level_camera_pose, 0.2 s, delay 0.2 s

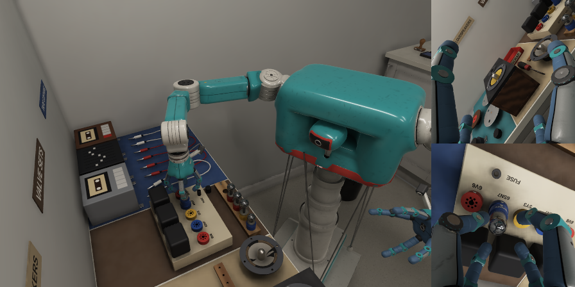R -130 647 646, 1 100 -2, 3 -2 -100, 48, tips 0 -31 123, 31 0 123, 0 31 123, -31 0 123. L 387 586 414, -99 7 -12, -11 11 99, 126, tips 0 73 123, 73 0 123, 0 -73 123, -73 0 123. Base. Camera 783, -3 59 81, 100 5 0
R467662412501600498503498400048t500500500i500500500m500500500r500500500 L597647354401507488489511599126t500500500i500500500m500500500r500500500 B500500500

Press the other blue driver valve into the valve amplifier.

R487658405487597478546486412052t500498500i502500500m500502500r498500500 L597646354401507488489511599126
